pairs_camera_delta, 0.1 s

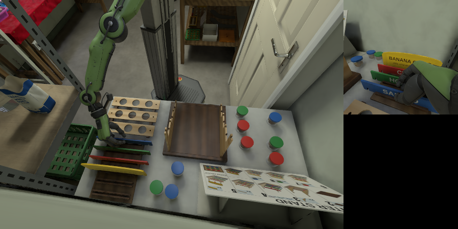R -222 108 749, 56 49 67, -12 85 -52, 15, tips 15 32 125, 24 62 125, 6 61 125, -10 40 66. Base. Camera 741, -6 -52 -85

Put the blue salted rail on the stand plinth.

position x=+1 y=+4 z=+6 rotation rx=+0.4 ry=-2.6 rz=+1.5 grip=+1 thumb thumb_x=+0 thumb_y=+0 thumb_z=+0 index index_x=+0 index_y=+0 index_z=+0 middle middle_x=+0 middle_y=+0 middle_z=+0 ring ring_x=+0 ring_y=+0 ring_z=-1 | base forward=+0 left=+0 turn_left=+0.0
